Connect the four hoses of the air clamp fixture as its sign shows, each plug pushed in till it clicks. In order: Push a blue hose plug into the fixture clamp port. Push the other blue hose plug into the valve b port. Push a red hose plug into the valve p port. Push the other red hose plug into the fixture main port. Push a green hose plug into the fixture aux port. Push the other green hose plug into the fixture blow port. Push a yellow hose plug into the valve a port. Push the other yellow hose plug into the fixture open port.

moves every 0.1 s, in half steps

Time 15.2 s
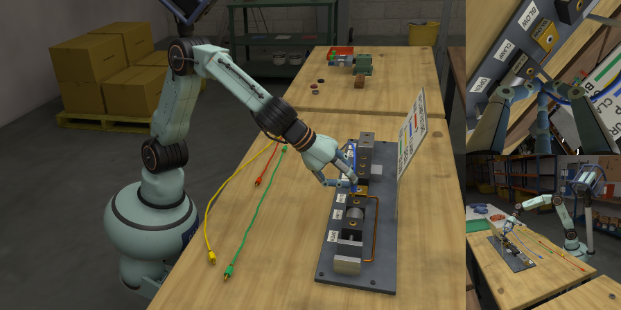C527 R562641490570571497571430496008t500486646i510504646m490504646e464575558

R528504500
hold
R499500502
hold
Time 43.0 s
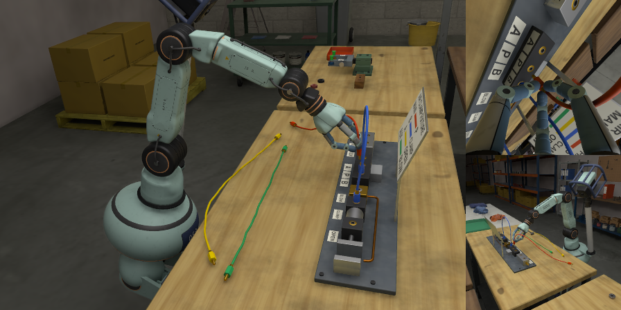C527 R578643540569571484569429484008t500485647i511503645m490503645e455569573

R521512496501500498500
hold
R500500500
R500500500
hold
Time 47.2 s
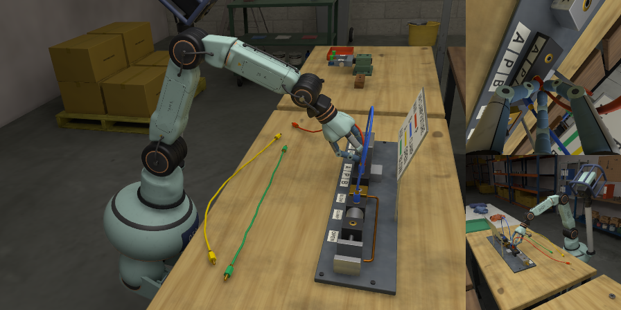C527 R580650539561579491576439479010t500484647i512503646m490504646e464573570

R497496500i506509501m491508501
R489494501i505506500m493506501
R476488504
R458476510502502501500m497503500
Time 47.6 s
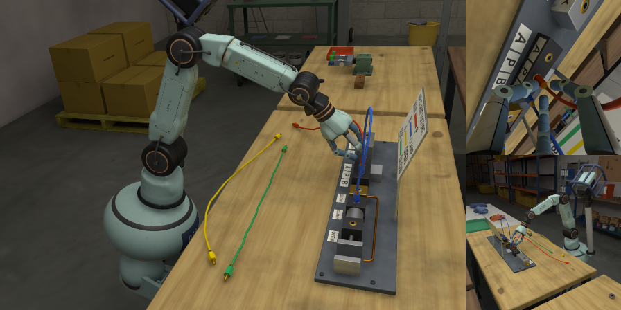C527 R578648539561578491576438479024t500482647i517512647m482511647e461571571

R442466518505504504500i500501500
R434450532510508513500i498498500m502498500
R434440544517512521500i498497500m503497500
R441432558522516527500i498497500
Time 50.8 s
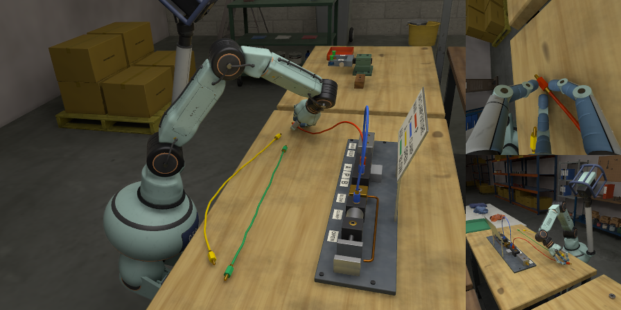C527 R547666639473568568525573437020t500482647i516509647m484509647e488585580

R499518504
hold
R499508502
R499506502m500504501
Ri501505502
Rt500502500i489497499m511497499
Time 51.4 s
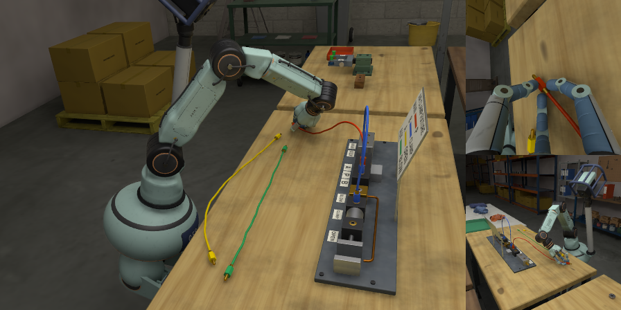C527 R547668639473568568526573437017t500482647i515506645m485506646e489586581

Ri485495495m516495495
Rt500502500
Ri491500496m510500496
Rt500502499
Rt500503499
Rt500504498
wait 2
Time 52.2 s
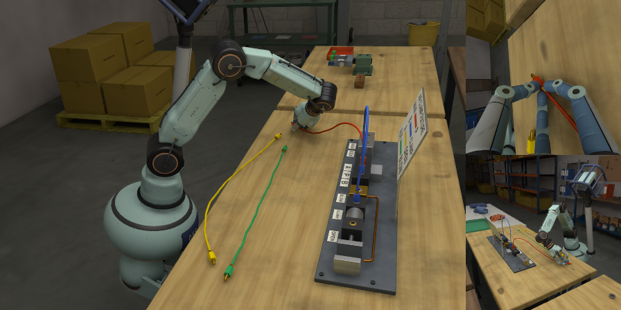C527 R547668639473568568525573437008t500485646i511503646m490503646e489586581

hold
R505476497497498498500
R510448490492498494500
R514424486483494486500t500498501
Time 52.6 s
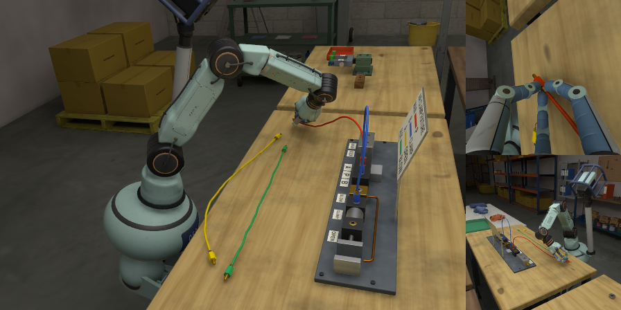C527 R548661637474572565529569434008t500487645i511504646m490504646e487584580

R518408481474490482500
R525400472466488475500
R532404464463486473500
R538414459461482472500
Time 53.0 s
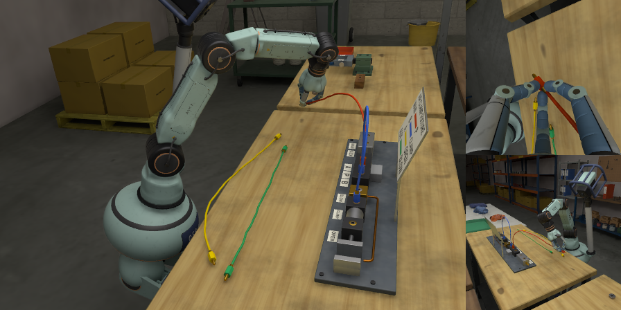C527 R555640630485590541547543423009t500485646i511504646m490504646e481580582

R542426454460482473500
R544438451460482473500
R545446447460480473500
R549456442460478473500
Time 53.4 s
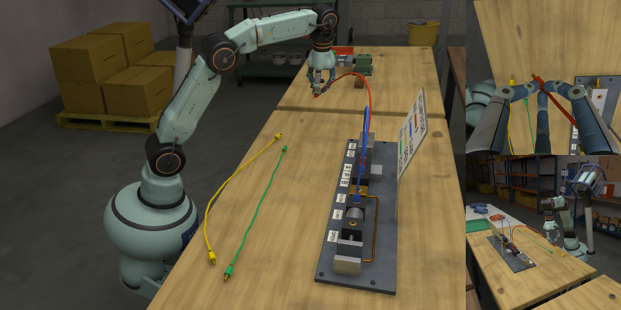C527 R565627617501599512564508423009t500485647i511504646m490504646e483582585

R552464442460478473500
R553470437460480470500
R554478436461482469500
R558484431463482466500
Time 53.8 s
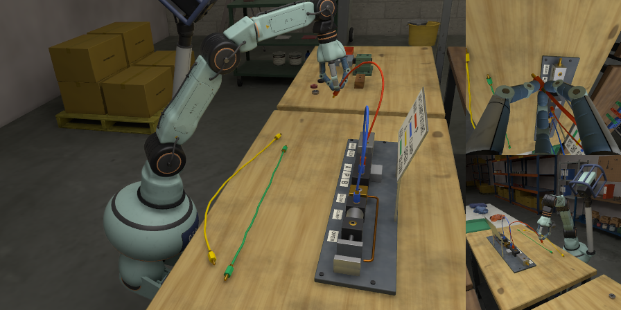C527 R578620603524596485571472436009t500485647i511504646m490504646e483582587

R562500429464484461500
R556534437464488461500
R546568452467488464500
R536590467469488468500
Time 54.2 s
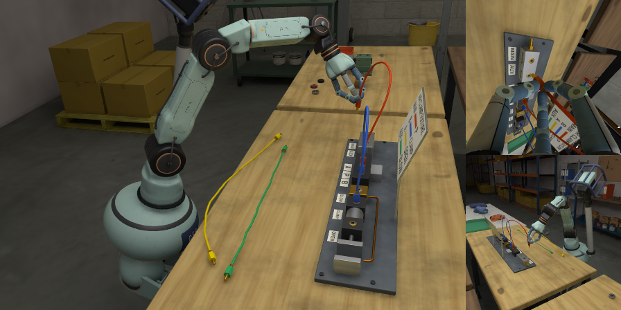C527 R590628590550579466564439453009t500485647i511504646m490504646e477578583

R527592478476490473500
R521578486487492484500
R520558488495496493500
R512532492
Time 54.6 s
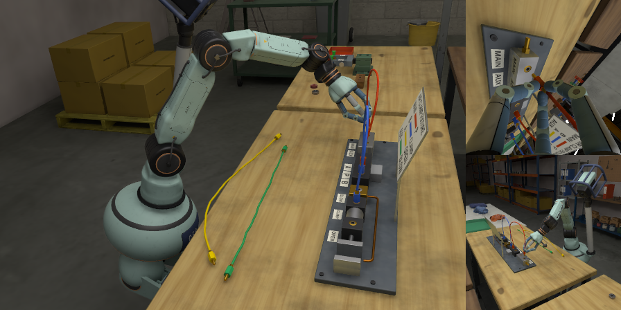C527 R595642586560570461559429461009t500485647i511504646m490504646e478578583

R502512497
hold
hold
hold
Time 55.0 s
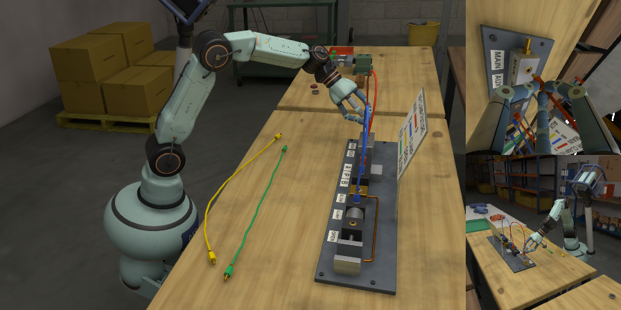C527 R595643586560570462559429461009t500485647i511504646m490504646e478579583

hold
R500506500502500504500
R502510501504500508500
R503510500504500508500
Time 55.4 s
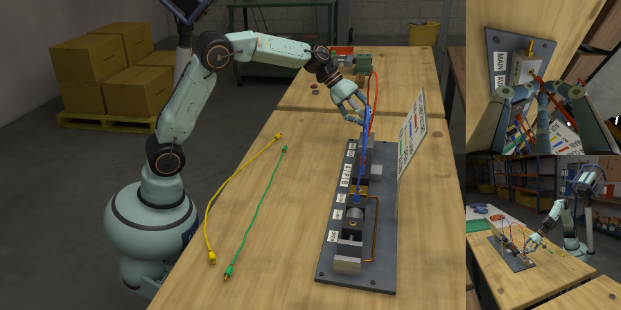C527 R595644586557573463562432460009t500485647i511504646m490504646e479579583

R501510498505500507500
R501508498503500505500
R501506498
R500508500
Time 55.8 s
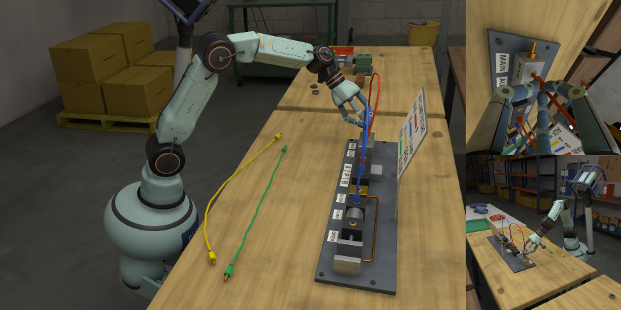C527 R595646586555576464564435459009t500485647i511504646m490504646e480580583

R498510499
R500512500
R500514500
hold
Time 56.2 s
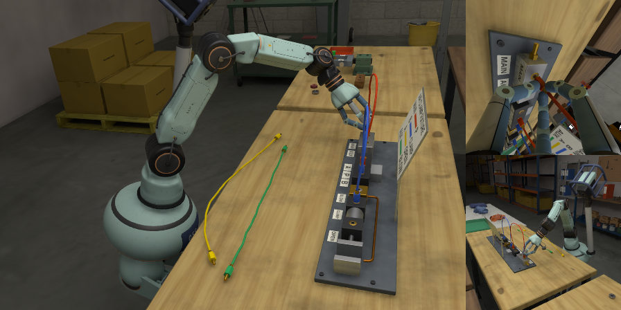C527 R595648586555575464563434459010t500485647i511505646m490505646e481580583

R500508500
hold
hold
R499512502
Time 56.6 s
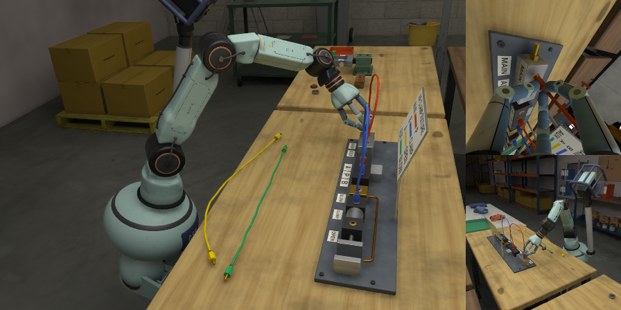C527 R595648586555575464563434459010t500485647i511506646m490505646e481580583

R496522502
R495528503
R498532503i491495495m509495495
R499536502i491493495
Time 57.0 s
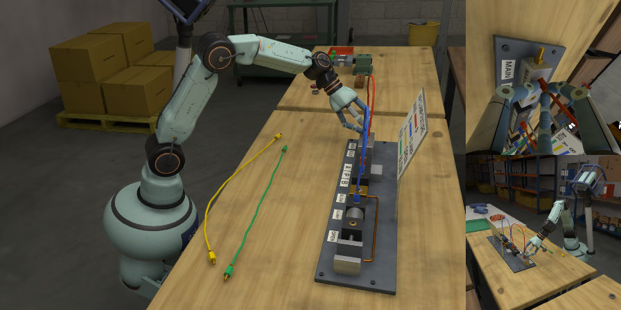C527 R594651587556575464563433459014t500485647i511511646m491510646e481580583

R496536502i491493495m509494495
R499534502m509492496
R501532498
hold
